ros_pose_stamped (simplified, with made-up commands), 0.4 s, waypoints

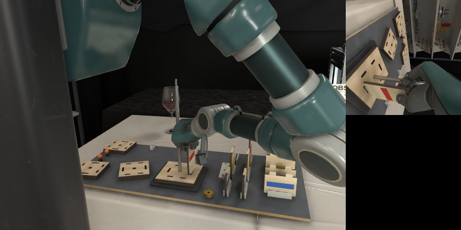R 460 -47 140, 72 2 -69, 1 100 5, 1, tips 14 39 125, 24 55 126, 6 56 125, -10 42 56, -22 42 51. Base. Camera -337 -289 498, 90 33 -29, 33 -94 -5
pose: {position: {x: 0.4599, y: -0.0473, z: 0.1396}, orientation: {x: 0.014, y: 0.920, z: 0.019, w: 0.391}}
gripper: {position: 0.0013}
thumb: {thumb_x: 0.0142, thumb_y: 0.0388, thumb_z: 0.1245}
index: {index_x: 0.0236, index_y: 0.0546, index_z: 0.1257}
middle: {middle_x: 0.0062, middle_y: 0.0556, middle_z: 0.1254}
ring: {ring_x: -0.0104, ring_y: 0.0422, ring_z: 0.0561}
little: {little_x: -0.0219, little_y: 0.0417, little_z: 0.0507}
base: {forward: 0.0000, left: 0.0000, turn_left: 0.000}

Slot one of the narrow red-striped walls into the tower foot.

pose: {position: {x: 0.4602, y: -0.0472, z: 0.1292}, orientation: {x: 0.012, y: 0.921, z: 0.020, w: 0.389}}
gripper: {position: 0.0000}
thumb: {thumb_x: 0.0163, thumb_y: 0.0519, thumb_z: 0.1200}
index: {index_x: 0.0220, index_y: 0.0470, index_z: 0.1229}
middle: {middle_x: 0.0055, middle_y: 0.0500, middle_z: 0.1231}
ring: {ring_x: -0.0106, ring_y: 0.0424, ring_z: 0.0559}
little: {little_x: -0.0215, little_y: 0.0417, little_z: 0.0506}
base: {forward: 0.0000, left: -0.0003, turn_left: 0.000}
